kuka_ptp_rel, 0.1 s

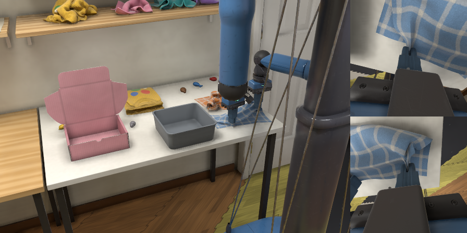R joints -21 -6 94 0 -88 21, 378 -102 849, 0 1 -100, 0 -100 -1, 3. L joints -32 -5 87 0 -82 41, 351 46 816, 1 -1 -100, 16 -99 1, 2. Torso joints 817. Base. Camera -831 763 1584, 82 -31 -48, -37 -93 -3

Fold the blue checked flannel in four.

R: PTP_REL {A1 0.00, A2 0.12, A3 0.02, A4 0.00, A5 -0.14, A6 0.00}
R: GRIP(0.8)
L: PTP_REL {A1 0.52, A2 0.59, A3 0.33, A4 -0.35, A5 -1.13, A6 -1.25}
L: GRIP(0.0)
